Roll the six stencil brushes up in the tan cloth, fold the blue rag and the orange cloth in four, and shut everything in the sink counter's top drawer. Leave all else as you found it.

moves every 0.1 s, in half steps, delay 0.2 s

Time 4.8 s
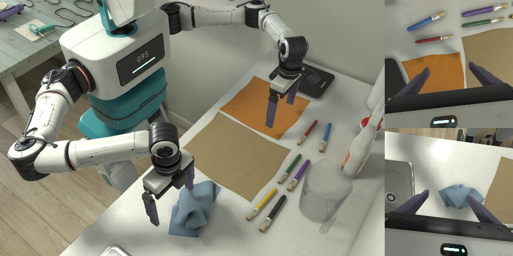C547 R476711373500600500564500577128e402655372 L564715461500600500436500423128e548662533

B504500502
B504500502
B505500502
B505500502
B505500502
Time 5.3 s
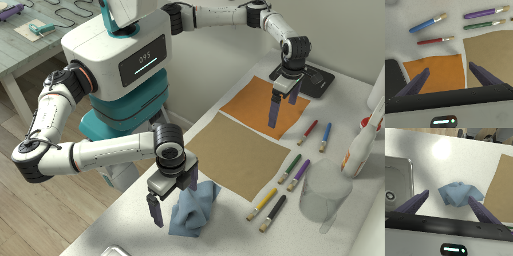C547 R479711372500600500563500578128e404655370 L566715461500600500437500422128e550662533

B505500503
B506500503
B494501496
B488501492
hold
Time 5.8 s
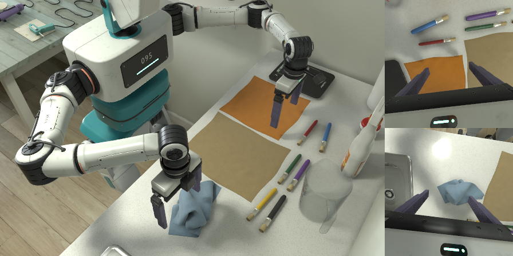C547 R481711371500600500562500578128e407655369 L567715461500600500438500422128e550662533

hold
hold
hold
hold
hold
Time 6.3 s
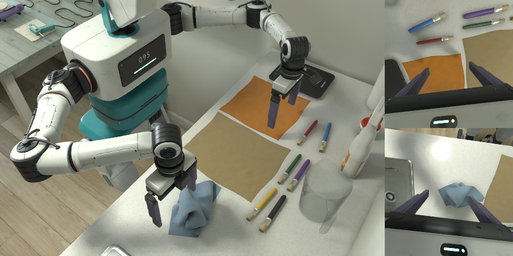C547 R478711372500600500564500577128e403655371 L565716461500600500437500423128e549662533

hold
hold
hold
hold
hold
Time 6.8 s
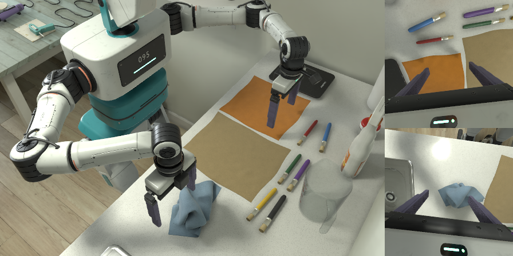C547 R477711373500600500564500577128e403655371 L565715461500600500437500423128e549662533

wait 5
B497500499
B495500498
B495500497
B497500498
R506502500500504500496 L504502498500496500496 B502500501
R514500502501508499500 L508502500500490500500
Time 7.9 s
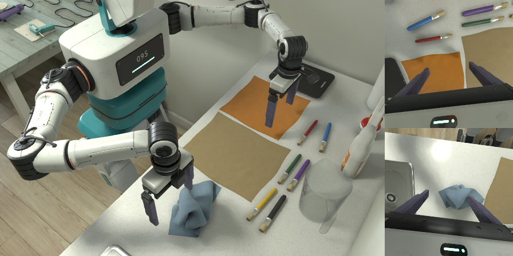C547 R475711373500600500564500577128e401655372 L563715461500600500436500423128e548662533

R527500503500514497488 L513502498497482500488
R531500505498522496500 L514500497496474499500
R533498506498526496480 L515498495496472499482
R537500504500526494500 L518502492497472500500
R538502503500526494492 L520502494497470500493
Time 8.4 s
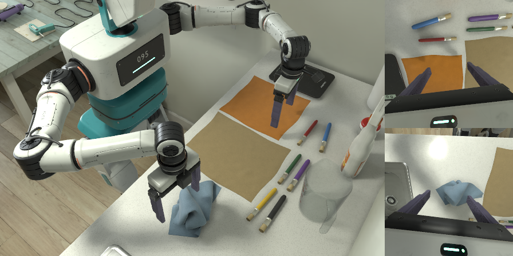C547 R481711374502600500572499569116e405654372 L566715461500600498447499415116e548662534

R537500504500526494500 L518502495496470499500
R538498506500526494492 L518500495496470499492
R538498506500526494500 L520500496496470499500
R537500504500526494492 L518502495496470499493
R537500504500526494500 L518502495496470499500
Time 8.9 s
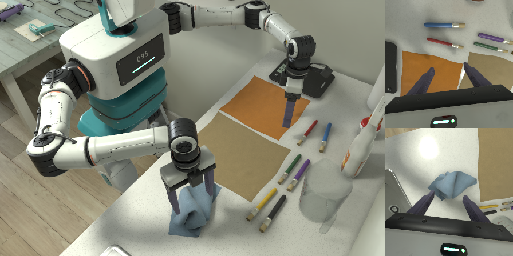C547 R491711375506600499587495549092e412654374 L571716459502600495473496404094e548663533

R537500504500526494492 L518500495497470500492
R538500503498526493500 L518500495499472499500
R538500503497526494492 L520502496497472497493
R537500504498524496500 L518502495496470499500
R537498504500526494492 L520502496496470499492
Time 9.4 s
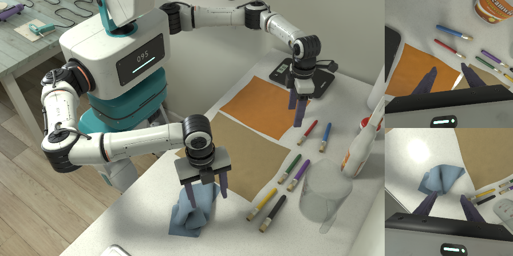C547 R501711376511599496596490525076e420653376 L576716458504600493502493400079e548663532

R537500504500526494500 L518500495496472499500
R537500504500526494493 L518500495496470499493
R537500504500526494500 L518502495497470500500
R537500504500526494492 L518502495497472500493
R537500504500526494500 L520502496496470499500
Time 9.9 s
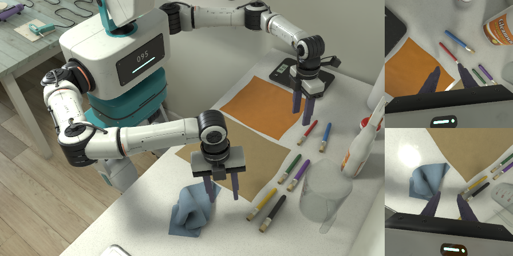C547 R512711377514599492599486500053e428653380 L581716457507599491530489405057e548663531

R538500503500524494492 L520502496496470499492
R538504503500524494500 L520500496496470499500
R543512501500526494500 L520502494496470499494
R547520500498526493500 L521506492496472499500
R549526497500526492496 L526512489496472499500
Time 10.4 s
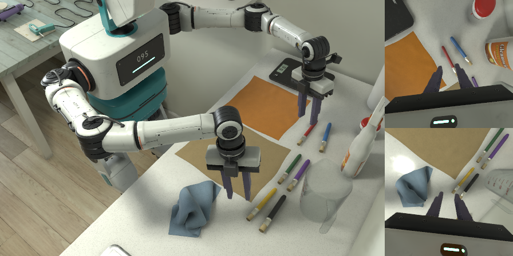C547 R522711379516598489595482476037e437653385 L587717456510599490556486418042e547663529

R554532495503526491500 L533518485496470499500
R555534497501524493500 L537522480494470500497
R556534495501524493500 L539524479494472500500
R548532495501522493497 L535520480494474500500
R537524496501518493500 L525516485496480499500
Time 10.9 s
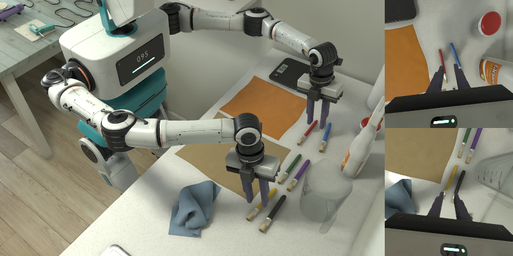C547 R536719378519597486585477453033e449658394 L595721452513599489577483438033e546665522

R523514496501510496500 L517510491497488497500
hold
R503500500499500499500
hold
hold
